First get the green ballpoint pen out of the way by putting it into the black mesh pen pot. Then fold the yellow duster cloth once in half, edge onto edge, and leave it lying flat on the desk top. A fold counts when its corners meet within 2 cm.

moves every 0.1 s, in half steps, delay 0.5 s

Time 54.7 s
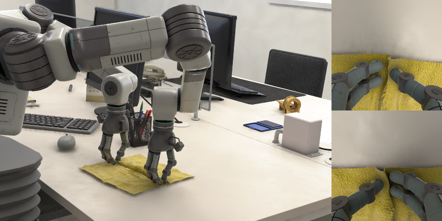C514 R503651630500600500428500430007t500488645i512512646m488511646e510536555 L465651668501600500572500569008t500512645i512487646m488488646e392550710

Rt500500499i500494500m500494500 Lt500494500i500505500m500506500
Rt500503499i500498499m500497499 Lt500499500i500505500m500506500
R498502498t500514493i500490495m500489494 Li500506499m500507499
Rt500525487i500483491m500482490 Li500508499m500503499
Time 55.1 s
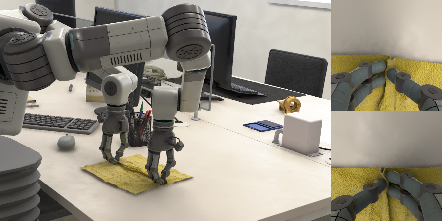C514 R502650630500600500428500430000t500492645i512507646m488507647e510536554 L465650668501600500572500569000t500508645i512490646m488491647e392550710

R498500500t500531481i500477487m500476486 L498502502t500486494i500509496m500510495
Lt500476487i500516491m500518490
R498500498t500528482i500478488 L496500502t500468480i500522486m500524486
Li500522487m500523487
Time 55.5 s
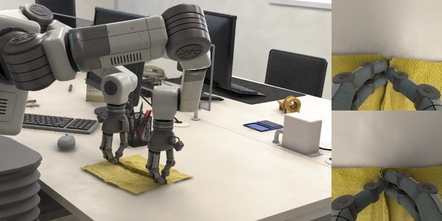C514 R502650630500600500428500430000t500491646i512505647m488505648e510536554 L465650668501600500572500569000t500507647i512493648m488494648e392550711

Lt500471481
hold
hold
hold
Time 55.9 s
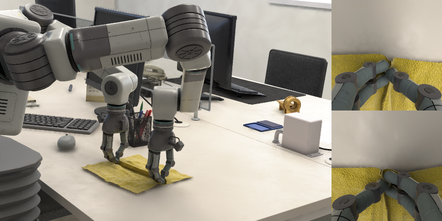C514 R502650630500600500428500430000t500494646i512504647m488505647e510536555 L466650668501600500572500569000t500506646i512495647m488496647e392550710

R498484498 L498484500
R498468500 L498468500
R500446504 L502446502
R501432508 L506432505
R507424513 L509424509
R510420515 L513422513
R512422515e495484491 L514424516
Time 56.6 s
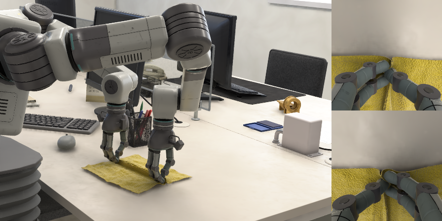C514 R502649630500600500428500430000t500494646i512504647m488505647e510535554 L466648668501600499572500569000t500505646i512495647m488497647e392550711

R512430515m500477487 L515432514
R511440513 L513438513
R509448511 L509448511
R507456511 L507458509
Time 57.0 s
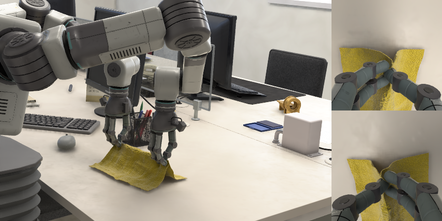C514 R504634632500600500428500430000t500494646i512504647m488504647e509529551 L468634670501600500572500569000t500505646i512495647m488497647e390543711

R505466509 L505468507
L502482504
R500492500
hold
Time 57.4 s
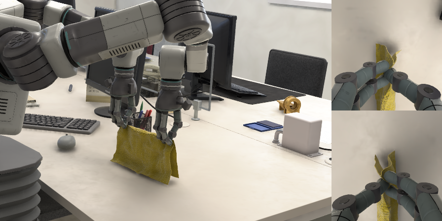C514 R507621635500600500428500430000t500494646i512504647m488504647e507525549 L471620673500600500572500569000t500505646i512495647m488497647e388538711

hold
hold
hold
hold
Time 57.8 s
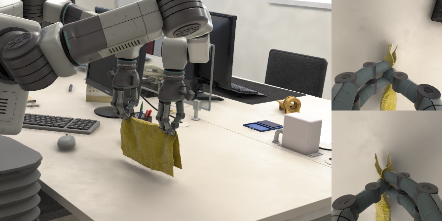C514 R508615636500600500428500430000t500494646i512504647m488504647e506523548 L472615674500600500572500569000t500505646i512495647m488497647e388535711

hold
hold
hold
hold
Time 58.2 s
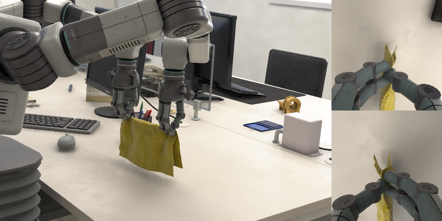C514 R508615636500600500428500430000t500494646i512504647m488504647e506523548 L472615674500600500572500569000t500505646i512495647m488497647e388535711

hold
hold
hold
hold
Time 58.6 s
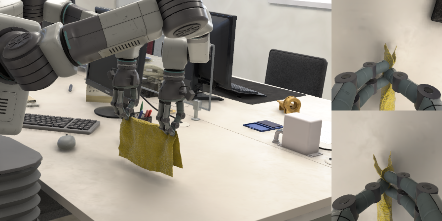C514 R508615636500600500428500430000t500494646i512504647m488504647e506523548 L472615674500600500572500569000t500505646i512495647m488497647e388535711

hold
hold
hold
hold
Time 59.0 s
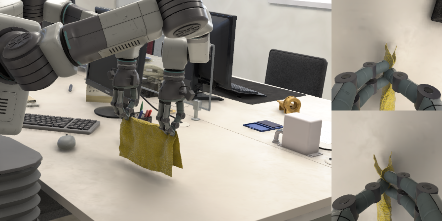C514 R508615636500600500428500430000t500494646i512504647m488504647e506523548 L472615674500600500572500569000t500505646i512495647m488497647e388535711

R494498499 L494498497
R485506490 L485506488
R474518477 L476518479
R463528466 L465528468
R456534459e506514483 L456534459e498502504
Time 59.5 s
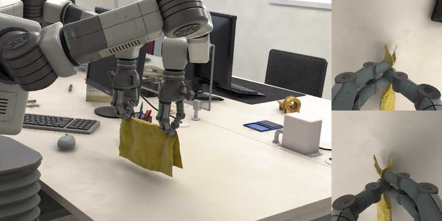C514 R508615636500600500428500430000t500494646i512504647m488504647e506523548 L472615674500600500572500569000t500505646i512495647m488497647e388535711

R452540457e506518483 L451540454
R452544457 L453542455
R454546457 L454546457
R454548457 L454548459
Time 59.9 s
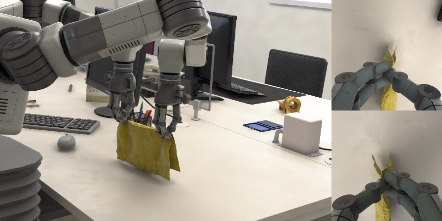C514 R505618633500600500428500430000t500494646i512504647m488504647e506523547 L469618671501600500572500569000t500505646i512495647m488497647e387536711

R454546459 L454548459
R456546459 L454546459
R456542459 L456542459
R460534461e504516500 L460536461
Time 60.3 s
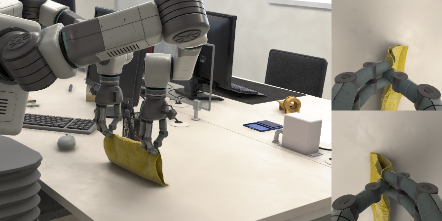C514 R495628624500600500428500430000t500494646i512504647m488504647e507525542 L459628661501600500572500569000t500505646i512495647m488497647e386536712

R463526468e504514500 L463528466
R469522472e504512502 L469522472
R476514477 L476514479
R482508484 L482508484
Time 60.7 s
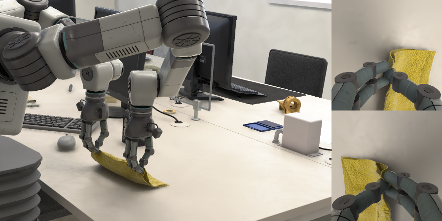C514 R486639615500600500428500430000t500494646i512504647m488504647e507527541 L450638652501600500572500569000t500505646i512495647m488497647e388539712

R487504491 L487504491
L494500497
hold
hold
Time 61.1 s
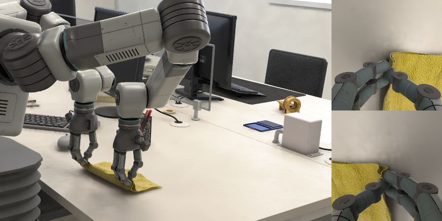C514 R479645608500600500428500430000t500494646i512504647m488504647e508529540 L443645645501600500572500569000t500505646i512495647m488497647e391542710

R504488504 L505486507
R511478511 L513476513
R516470518 L520464522
R520464522 L525458529
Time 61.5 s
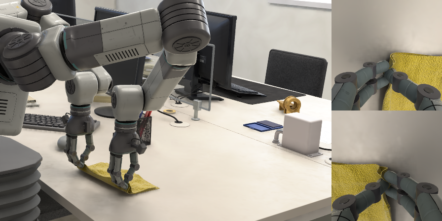C514 R477646607500600500428500430000t500494646i512504647m488504647e508530540 L441646644501600500572500569000t500505646i512495647m488497647e391542710

R523458527 L531452533e488478503
R525456527 L531450531e490484503
R525456525 L531450530e489490505
R525458525 L529454531e492490503
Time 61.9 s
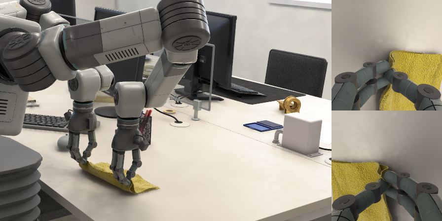C514 R479643608500600500428500430000t500494646i512504647m488504647e508529539 L443643646500600500572500569000t500505646i512495647m488497647e390542710

R522464522 L525456529
R518468520 L521462524
R512474515 L516470518
R509478511 L513476513
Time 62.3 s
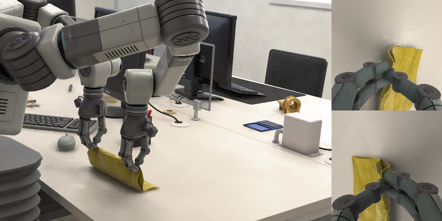C514 R485635614500600500428500430000t500494646i512504647m488504647e507526538 L450633652500600500572500569000t500505646i512495647m488497647e387537711

R504488504 L505486509
R500494502
L498498500
hold
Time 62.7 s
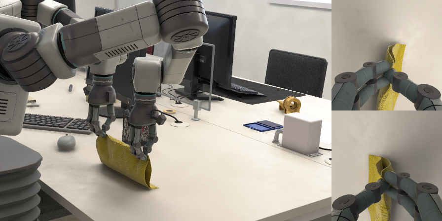C514 R490628619500600500428500430000t500494646i512504647m488504647e506524538 L456625658500600500572500569000t500505646i512495647m488497647e385535712

hold
hold
L496498500
hold
hold
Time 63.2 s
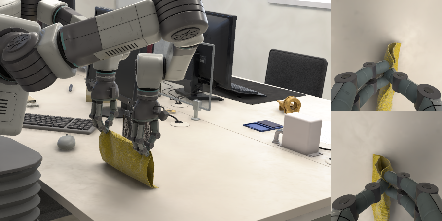C514 R491626620500600500428500430000t500494646i512504647m488504647e506524538 L458623660500600500572500569000t500505646i512495647m488497647e385534712

R493506493 L492510495
R485518488 L485522488
R480528482 L480534482
R476534479e508518503 L478540480
R474536477 L474544477
R471538475 L473544475
R471538475 L471544475
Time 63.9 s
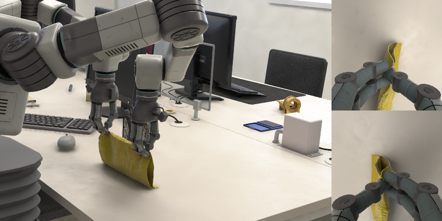C514 R490628619500600500428500430000t500494646i512504647m488504647e506524538 L457625659500600500572500569000t500505646i512495647m488497647e385534712

R473536475 L472542477
R476528479 L474536479
R478524482 L478530480
R484518484 L483522486
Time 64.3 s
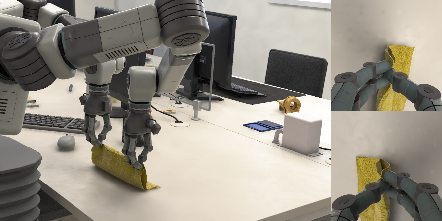C514 R485636614500600500428500430000t500494646i512504647m488504647e507526538 L452634654500600500572500569000t500505646i512495647m488497647e387537712

R487512489 L487516489
R490504495 L491508493
hold
hold
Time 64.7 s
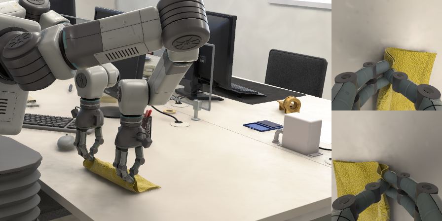C514 R480643609500600500428500430000t500494646i512504647m488504647e508528539 L447643649500600500572500569000t500505646i512495647m488497647e389541711

hold
hold
hold
L500496502
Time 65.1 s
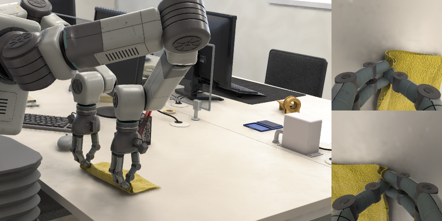C514 R478646607500600500428500430000t500494646i512504647m488504647e508529540 L445646647500600500572500569000t500505646i512495647m488497647e391543710

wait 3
R504488504 L504488504
R511478511 L509476511
R518466520 L516464520
R521458524 L521458524
R525452527 L525452527
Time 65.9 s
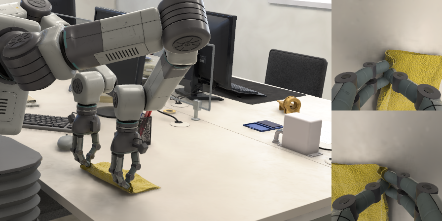C514 R478646608500600500428500430000t500494646i512504647m488504647e508529540 L445646648500600500572500569000t500505646i512495647m488497647e391543710

R527450529 L525448527e490478503
R527450527 L523446527
R527448527 L525446527
R525450527 L523448525
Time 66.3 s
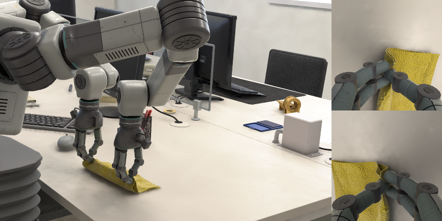C514 R481642610500600500428500430000t500494646i512504647m488504647e508528539 L448642650500600500572500569000t500505646i512495647m488497647e389541711

R520454522 L520454522
R516460520 L516456518
R514466516e500498504 L513464513
R511472511e502504504 L509472511
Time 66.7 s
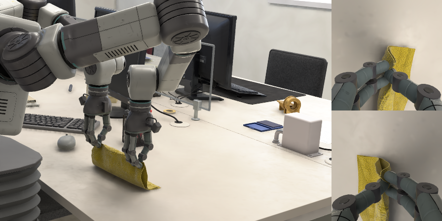C514 R487632616500600500428500430000t500494646i512504647m488504647e506525538 L454631656500600500572500569000t500505646i512495647m488497647e387537712

R507480509e501502506 L507480509
R502488504 L504486504
R498494502 L498494502
hold
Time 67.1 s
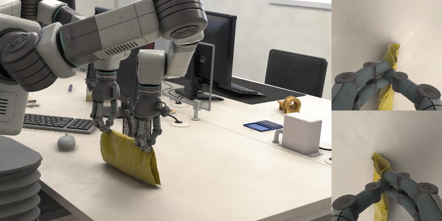C514 R492623621500600500428500430000t500494646i512504647m488504647e505522538 L459622660501600500572500569000t500505646i512495647m488497647e385534712

R498496500
hold
hold
hold
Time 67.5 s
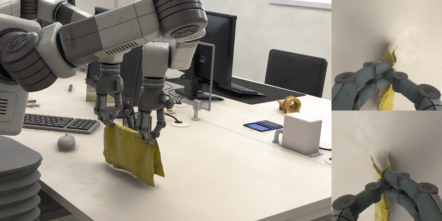C514 R494619623500600500428500430000t500494646i512504647m488504647e505522538 L461617662500600500572500569000t500505646i512495647m488497647e385533712

hold
hold
hold
hold
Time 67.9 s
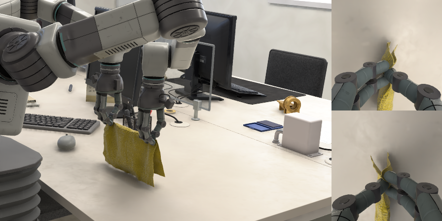C514 R494619623500600500428500430000t500494646i512504647m488504647e505522537 L461617662500600500572500569000t500505646i512495647m488497647e384532712

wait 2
R491504493 L494506497
R485510488 L491516493
R482514484 L489522491
R480516484 L489522491
R480518484 L485522488
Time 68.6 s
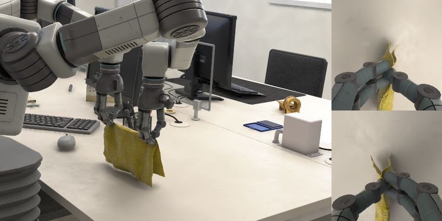C514 R494619623500600500428500430000t500494646i512504647m488504647e505522537 L461617662500600500572500569000t500505646i512495647m488497647e384533712

R482518484 L483522486
R482518484 L483520486
R483518486 L483516486
R485516486 L485514488
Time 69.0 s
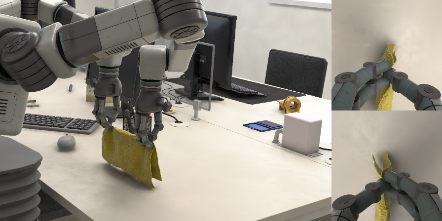C514 R492621621500600500428500430000t500494646i512504647m488504647e505523537 L459621661500600500572500569000t500505646i512495647m488497647e385534712

R489510489 L489510491
R492504495 L492504495
hold
hold
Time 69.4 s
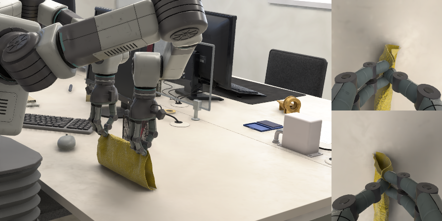C514 R488626617500600500428500430000t500494646i512504647m488504647e505523536 L457626659500600500572500569000t500505646i512495647m488497647e386536712

hold
R491508493 L490508495
R485520486 L483520488
R478530482 L478530480
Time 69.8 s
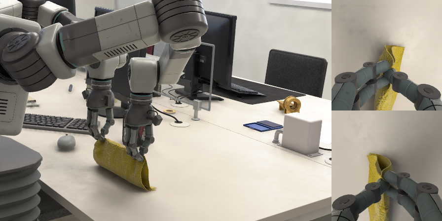C514 R486629615500600500428500430000t500494646i512504647m488504647e506524536 L455628657500600500572500569000t500505646i512495647m488497647e386536712

R476534479 L474536477e513510493
R474538477 L472540477
R474538477e507518513 L474538477
R476536479e509520511 L474538477
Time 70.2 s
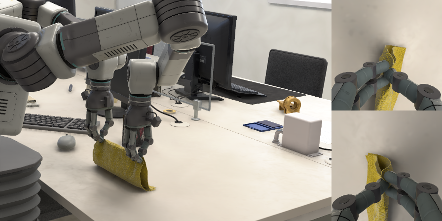C514 R485630614500600500428500430000t500494646i512504647m488504647e506524536 L454630656500600500572500569000t500505646i512495647m488497647e386537712

R480530484 L478530482
R483522486 L483522486
R485518486 L485520488
R492506495 L492508495
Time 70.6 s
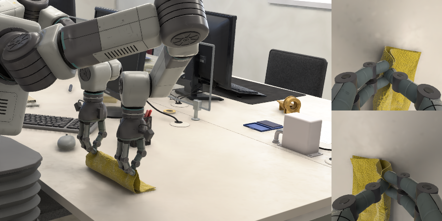C514 R481638610500600500428500430000t500494646i512504647m488504647e507526537 L449638651500600500572500569000t500505646i512495647m488497647e388539711

hold
hold
hold
Rt500524485i500482490m500480489 Lt500476484i500518490m500518489
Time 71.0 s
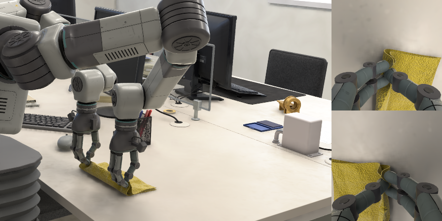C514 R477645606500600500428500430000t500494646i512504647m488504647e508529539 L445645647500600500572500569000t500505646i512495647m488497647e391541710

Rt500508493i500496495m500495495 Lt500492493i500504495m500504495
Rt500489499i500513499m500512499 Lt500512499i500488499m500487499
Rt500482500i500518500m500518500 Lt500519501i500482501m500481501
Rt500479502i500520502m500521501 Lt500522502i500480502m500478502
Rt500487501i500512501m500512501 Lt500513501i500488501m500487501
Rt500496500i500504500 Lt500504500i500496500m500495500
Rm500500501
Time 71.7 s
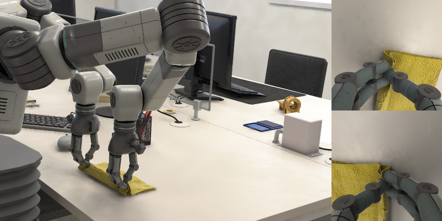C514 R477646606500600500428500430000t500494645i512504646m488505647e508529539 L445646647500600500572500569000t500505645i512495646m488496646e391542710

Rt500501500i500499500m500499500 Lm500501500
Rm500499500 Lt500499500
R496494496 L492494497
R493488489 L485488494
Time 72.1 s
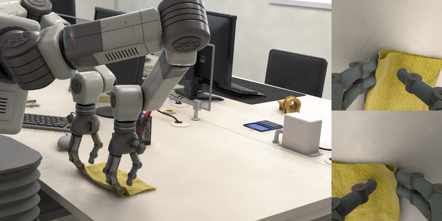C514 R477646606500600500428500430031t500475645i512523646m488523646e508529539 L445646647500600500572500569031t500525645i512477647m488477647e391542710

R490484479 L477484491
R489484473 L469484491
R487494468 L465492488
R489506471 L467504488
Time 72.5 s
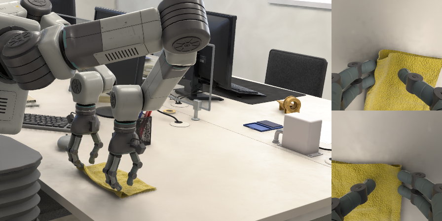C514 R477646606500600500428500430030t500476645i512523646m488523647e508529539 L445646647500600500572500569031t500525645i512476646m488477647e391542710

R490518477 L475518491
R493524487 L484526496
R494524495 L490526499
R498520500 L494522499
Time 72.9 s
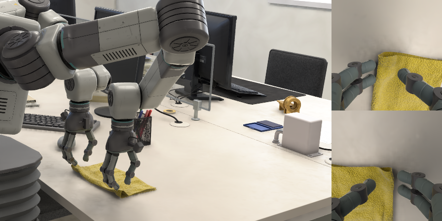C514 R475643601500600500428500430030t500476645i512523646m488523647e507529534 L439643645501600500572500569030t500524645i512477646m488477647e389540711

R498512500 L496512500
L498504500
hold
hold
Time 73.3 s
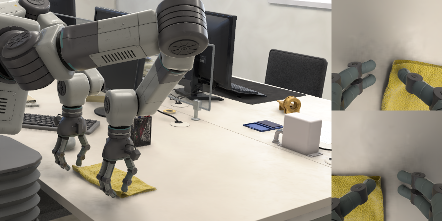C514 R473648597500600500428500430030t500476645i512523646m488523647e507530532 L435648644501600500572500569030t500524645i512477646m488477647e389541711

hold
R498486500t500493501i500506501m500506500 L498486500t500507500i500494500m500494500
R500472500t500486501i500512501m500512500 L498472500t500515500i500489500m500489500
R500456502t500482500i500517500m500516500 L500456502t500519500i500484500m500484500
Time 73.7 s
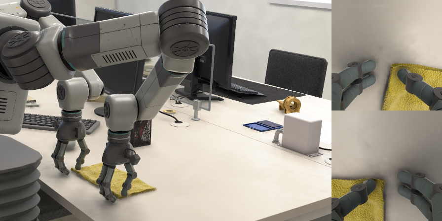C514 R474650597500600500428500430030t500476645i512523646m488523647e508531534 L435650644501600500572500569030t500524645i512477646m488477647e390543711

R502444500t500485500i500516500m500515500 L497444506t500515500i500485500m500485500
R506430501 L499432510t500508500
R512420503t500496500 L501420512m500494500
R514420503e481494452 L502420516e471460509
R516424504 L502424520
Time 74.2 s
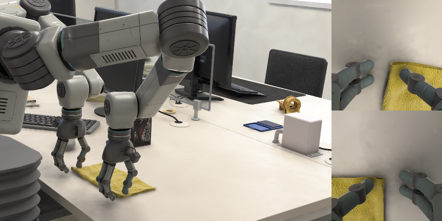C514 R474648597500600500428500430040t500470646i512527647m488528647e507530532 L435648644501600500572500569040t500530645i512472647m488472647e389542711

R518430504 L502430520
R518436504 L502438518
R514448503 L500448516
R514452503 L502452514
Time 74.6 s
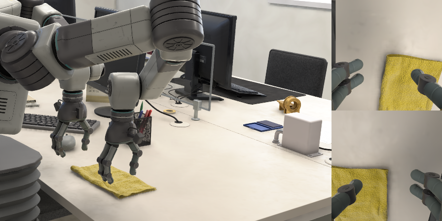C514 R476634598500600500428500430069t500456646i512542647m488542647e503527522 L435634645501600500572500569068t500544645i512458647m488458647e384535713

R510462501 L501462512
R506470501 L499472508
R502482500 L500482504
hold
